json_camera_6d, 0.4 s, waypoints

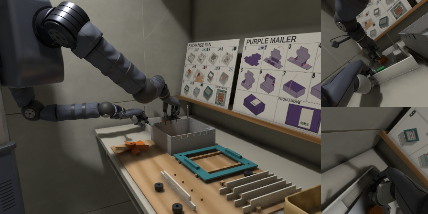R 49 63 1321, -4 99 17, 77 -8 63, 19, tips 14 30 124, 24 63 126, 6 64 125, -10 40 66, -22 39 59. L -83 98 1250, 44 77 46, -67 62 -39, 0, tips 13 -51 119, 16 -62 124, 7 -45 63, -10 -43 56, -22 -42 51. Base. Camera 1189, -3 -98 -22
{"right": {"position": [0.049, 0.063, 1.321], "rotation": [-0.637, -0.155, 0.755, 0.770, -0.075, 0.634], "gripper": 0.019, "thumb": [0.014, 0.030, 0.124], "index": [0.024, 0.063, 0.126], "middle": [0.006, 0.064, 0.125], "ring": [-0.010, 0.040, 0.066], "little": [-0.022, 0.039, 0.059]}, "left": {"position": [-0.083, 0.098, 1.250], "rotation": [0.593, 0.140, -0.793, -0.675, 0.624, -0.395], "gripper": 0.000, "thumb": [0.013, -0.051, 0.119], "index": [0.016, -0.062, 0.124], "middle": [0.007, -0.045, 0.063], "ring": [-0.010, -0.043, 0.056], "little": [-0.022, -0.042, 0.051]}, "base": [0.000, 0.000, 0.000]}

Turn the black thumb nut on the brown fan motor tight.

{"right": {"position": [0.050, 0.064, 1.323], "rotation": [-0.027, -0.221, 0.975, 0.998, 0.052, 0.039], "gripper": 0.000, "thumb": [0.019, 0.058, 0.113], "index": [0.022, 0.052, 0.121], "middle": [0.006, 0.048, 0.119], "ring": [-0.010, 0.040, 0.061], "little": [-0.020, 0.039, 0.055]}, "left": {"position": [-0.082, 0.107, 1.254], "rotation": [0.595, 0.142, -0.791, -0.681, 0.612, -0.402], "gripper": 0.000, "thumb": [0.025, -0.079, 0.100], "index": [0.031, -0.008, 0.083], "middle": [0.007, -0.045, 0.063], "ring": [-0.010, -0.043, 0.055], "little": [-0.022, -0.042, 0.051]}, "base": [0.000, 0.000, 0.000]}
